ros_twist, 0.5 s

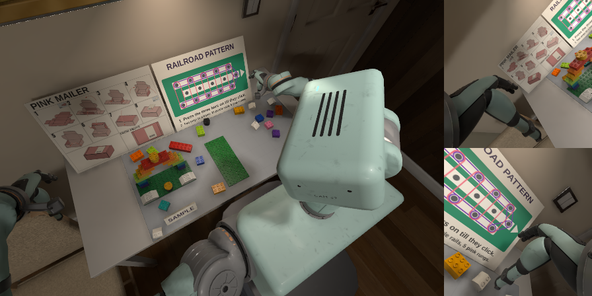R 550 -258 157, 30 -5 -95, 93 -19 30, 81, tips 13 -10 103, 18 89 104, 3 90 105. L 340 472 324, 0 0 -100, -100 0 0, 81, tips 13 10 103, 18 -89 104, 3 -90 105. Base. Camera 35 232 798, 42 -28 -86, -50 -86 4

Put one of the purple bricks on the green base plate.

right_twist: {linear: {x: -0.127, y: -0.118, z: -0.085}, angular: {x: 0.21, y: 0.46, z: -0.77}}
right_gripper: {position: 0.081}
right_thumb: {thumb_x: 0.000, thumb_y: 0.000, thumb_z: 0.000}
right_index: {index_x: 0.000, index_y: 0.000, index_z: 0.000}
right_middle: {middle_x: 0.000, middle_y: 0.000, middle_z: 0.000}
left_twist: {linear: {x: 0.000, y: 0.000, z: 0.000}, angular: {x: 0.00, y: 0.00, z: 0.00}}
left_gripper: {position: 0.081}
left_thumb: {thumb_x: 0.000, thumb_y: 0.000, thumb_z: 0.000}
left_index: {index_x: 0.000, index_y: 0.000, index_z: 0.000}
left_middle: {middle_x: 0.000, middle_y: 0.000, middle_z: 0.000}
cmd_vel: {linear: {x: 0.000, y: 0.000}, angular: {z: 0.000}}
